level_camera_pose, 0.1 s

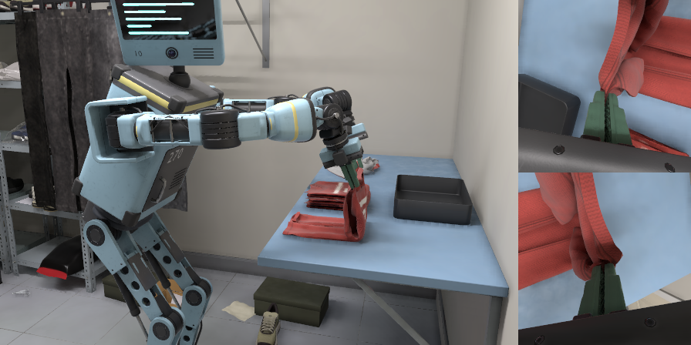R 270 366 1313, 41 91 3, 87 -38 -32, 3. L 309 348 1453, 31 91 -27, -90 37 21, 3. Base. Camera 1361, 0 25 97, 100 0 0
R567591578541591503587462468003 L577587613531591473410537521003 B500500500

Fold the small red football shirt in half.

R569591577541591503587462468000 L579587613532591473410538521002 B494500500
